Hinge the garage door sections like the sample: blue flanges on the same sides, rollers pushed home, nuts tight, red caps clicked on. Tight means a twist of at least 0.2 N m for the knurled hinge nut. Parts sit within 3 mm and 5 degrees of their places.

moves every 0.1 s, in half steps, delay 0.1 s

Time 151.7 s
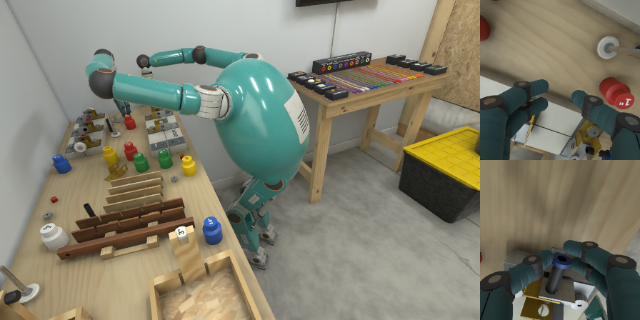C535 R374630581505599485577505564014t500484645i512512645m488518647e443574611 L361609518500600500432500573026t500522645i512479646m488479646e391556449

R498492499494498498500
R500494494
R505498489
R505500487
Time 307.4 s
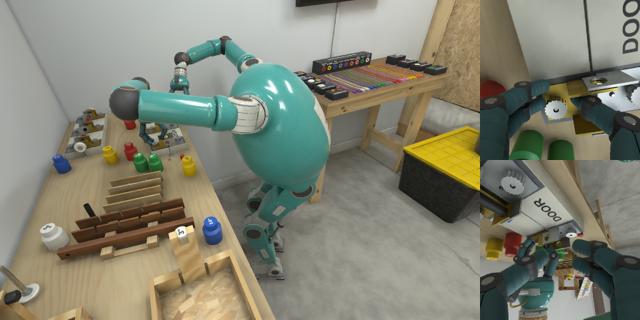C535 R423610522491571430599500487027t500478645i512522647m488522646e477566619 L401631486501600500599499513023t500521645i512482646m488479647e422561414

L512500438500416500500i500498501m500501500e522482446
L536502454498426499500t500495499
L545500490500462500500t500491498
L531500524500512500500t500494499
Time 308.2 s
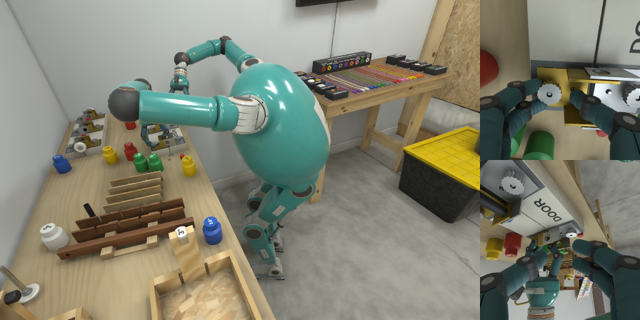C535 R423610522491571430599500487027t500478645i512522647m488522646e477566619 L404631484500600500598499520027t500520645i512479647m488473648e422561413

L493500480500440500500i500503499m500509498e509490484
L498502473501420498500i500499501m500508498e509486482
L501506487501432498500i500498501m500508498
L500502500500460500500m500503499
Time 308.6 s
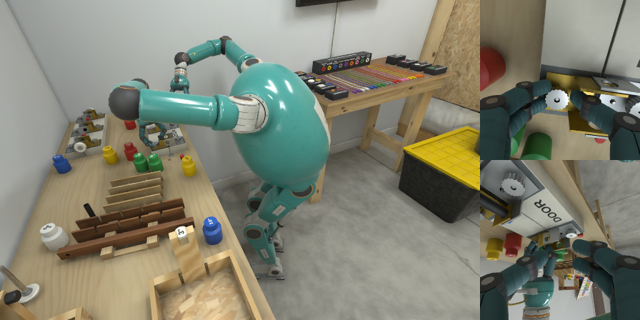C535 R423610522491571430599500487027t500478645i512522647m488522646e477566619 L403631481501600500579499561022t500520645i512481647m488481646e424559411

Lm500501500
Lm500499500
hold
Lt500496500i500504500
L497500501t500495500i500505500
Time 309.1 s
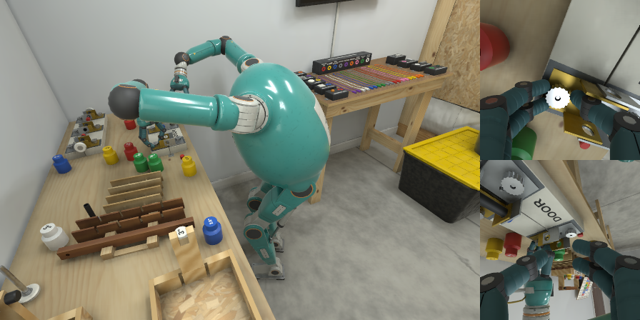C535 R423610522491571430599500487027t500478645i512522647m488522646e477566619 L403631482501600500575499566022t500520645i512481647m488481646e424558411

Lt500495500i500505500
Lt500493497i500505498m500506498
L498502499t500477488i500517492m500519493
Lt500463476i500529485m500530486
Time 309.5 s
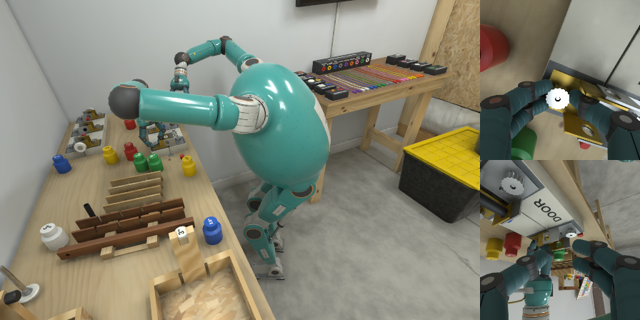C535 R423610522491571430599500487027t500478645i512522647m488522646e477566619 L403631482501600500575499566015t500516645i512485646m488482646e423559411

L498500499t500461472i500531483m500533483
Lt500461473m500533483
L498498499500502500500
L498498499500514500500
L499498497500526500500
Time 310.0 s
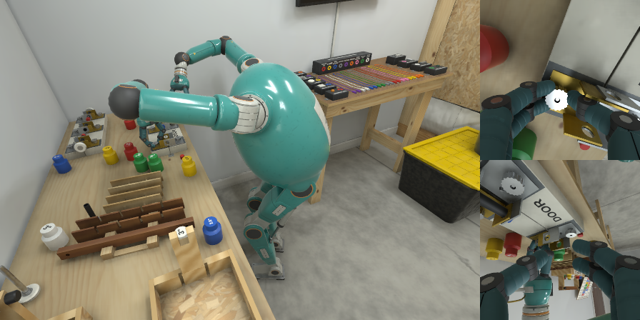C535 R423610522491571430599500487027t500478645i512522647m488522646e477566619 L403631482501600500579499562013t500515644i512487645m488483646e423559411

L499498497500526500500
L498498499500518500500
L498498499500514500500
L496498498500514500500
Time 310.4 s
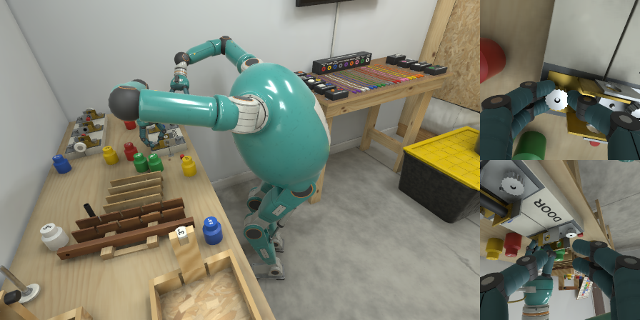C535 R423610522491571430599500487027t500478645i512522647m488522646e477566619 L403631482501600500585499552013t500515644i512487645m488483646e423560411

L496498498500514500500
L497498497502514501500
L497498497502514501500
L496498498500512500500
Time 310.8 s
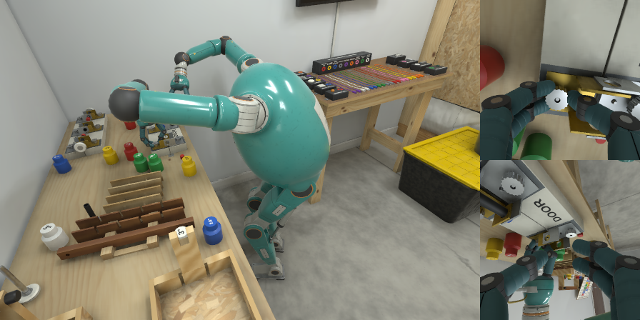C535 R423610522491571430599500487027t500478645i512522647m488522646e477566619 L403631482501600500590499544013t500515644i512487645m488483646e423560411

L496498498499512502500
L496498498499514502500
L496498498500514500500
L496498498500514500500
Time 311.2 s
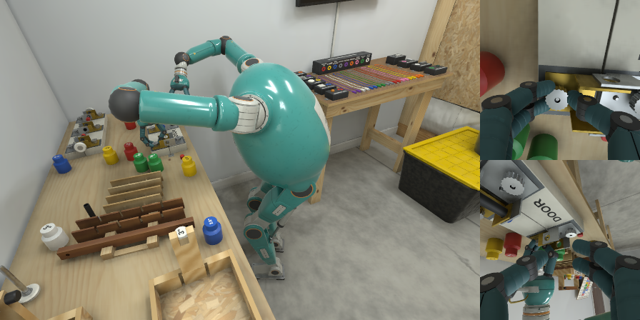C535 R423610522491571430599500487027t500478645i512522647m488522646e477566619 L403631482501600499593499537013t500515644i512487645m488483646e423560411

L496498498500514500500
L496498498500514500500
L496498498502514501500i500528485m500533482
L496498498502512501500
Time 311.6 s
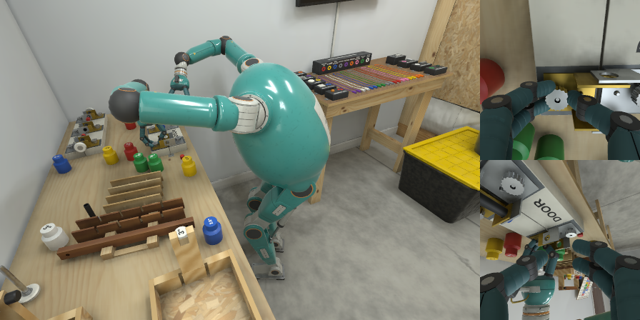C535 R423610522491571430599500487027t500478645i512522647m488522646e477566619 L403631482501600500596499527013t500515644i512487645m488483646e423561411

L496498498500512500500
L496498498500514500500
L496498498500522500500e500498500
L496498498500528500500
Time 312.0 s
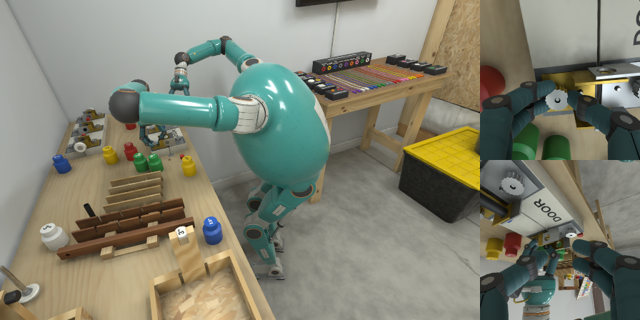C535 R423610522491571430599500487027t500478645i512522647m488522646e477566619 L403631482501600500599499517013t500515644i512487645m488483646e423561411

L496498498500520500500
hold
hold
L500500500500500500500
hold
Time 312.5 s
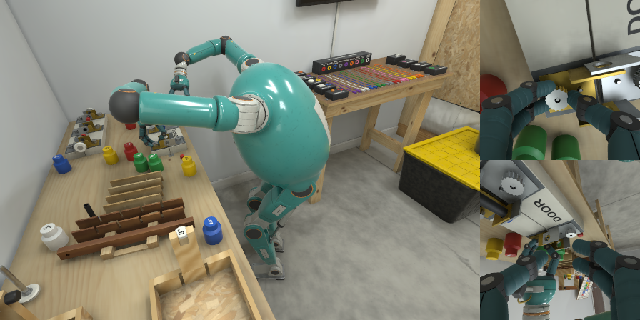C535 R423610522491571430599500487027t500478645i512522647m488522646e477566619 L403632482501600499600499509013t500515644i512487645m488483646e423561411

hold
hold
L496500498502494501500t500466479i500524488m500529486
L494498498503486499500t500485493i500511496m500513495
L494498498501482498500t500501500i500499500m500499500
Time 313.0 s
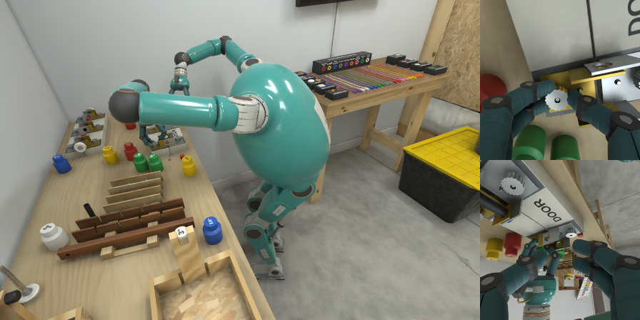C535 R423610522491571430599500487027t500478645i512522647m488522646e477566619 L403631482501600500599499513013t500515644i512487645m488483646e423561410

L496496498500478500500t500502500i500498500m500498500
L498496499500462500500t500502500i500497500m500497500
L498496499500444500500
L500500500500434500500
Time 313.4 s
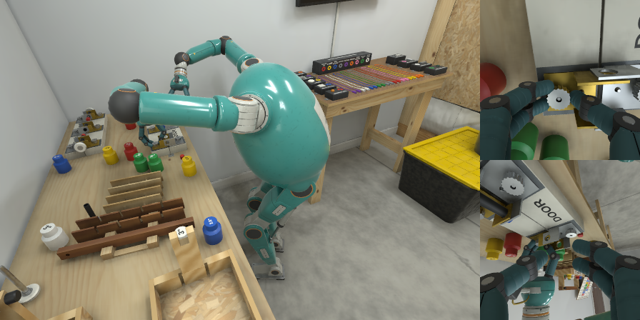C535 R423610522491571430599500487027t500478645i512522647m488522646e477566619 L403631482501600500594499535020t500520645i512484646m488481646e423561410

L499504502500438500500t500498499i500499500m500501500e502490505
L500504500500462500500
hold
L500500500
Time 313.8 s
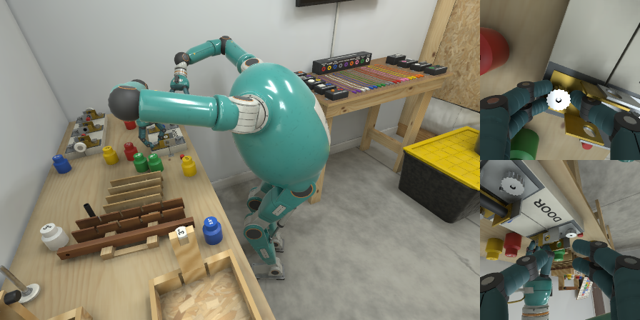C535 R423610522491571430599500487027t500478645i512522647m488522646e477566619 L403631482501600501575499566020t500519644i512483646m488480646e423559411

hold
Lt500502501i500502501m500502501
L500498500i500503501m500499501
hold
Li500499500m500501500
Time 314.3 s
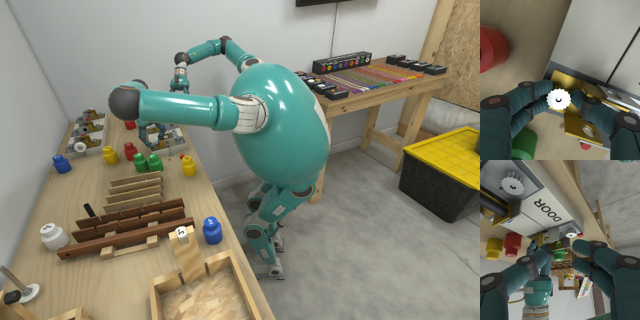C535 R423610522491571430599500487027t500478645i512522647m488522646e477566619 L403631482501600501575499566021t500521645i512484647m488480647e423559411

Lt500484494i500512495m500513495
Lt500469484i500524489m500526489
Lt500465479i500528486m500529486
Li500525487
L500498500500502500500t500467480i500525487m500529486
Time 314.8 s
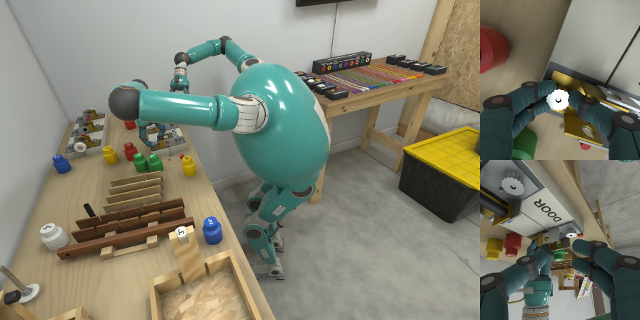C535 R423610522491571430599500487027t500478645i512522647m488522646e477566619 L403631482501600501575499566013t500516644i512488645m488483646e423559411

L500498500500514500500t500466479i500526486m500531485
L501498498500528500500t500463475i500529483m500534482
L501498498500534500500i500529484
L501498498500536500500
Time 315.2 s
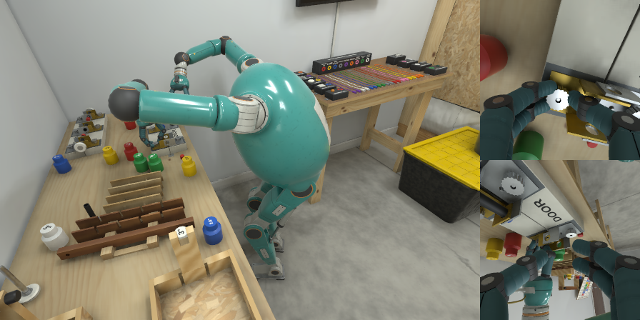C535 R423610522491571430599500487027t500478645i512522647m488522646e477566619 L403631482501600500587499550013t500516644i512489645m488483646e423560411

L499498497500536500500
L499498497500534500500
L499498497498526499500
L498498499498518499500
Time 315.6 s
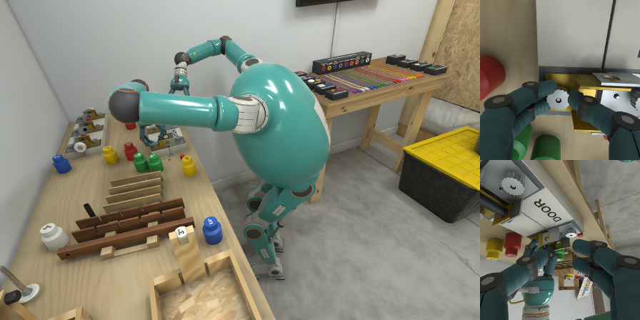C535 R423610522491571430599500487027t500478645i512522647m488522646e477566619 L403631482501600499595499531013t500516644i512489645m488484646e423561411

L498498499500514500500
L499498497502512501500
L499498497501512498500
L499498497501512498500
